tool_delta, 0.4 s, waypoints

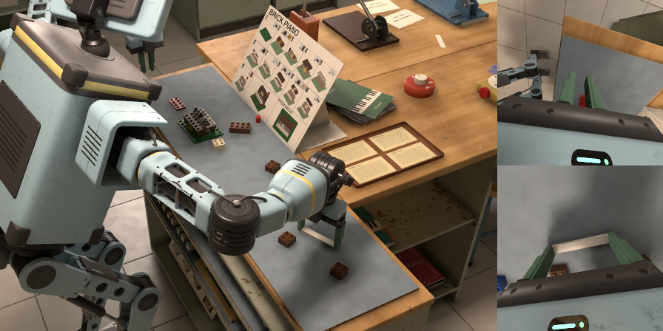R 173 1167 1166, 0 100 -1, 80 0 -60, 95. L -330 1098 1859, 0 100 0, 87 0 49, 18. Base. Camera 1993, 0 63 78, 100 0 0

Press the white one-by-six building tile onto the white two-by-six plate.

R514462457500500503490 L500500500 B500500500
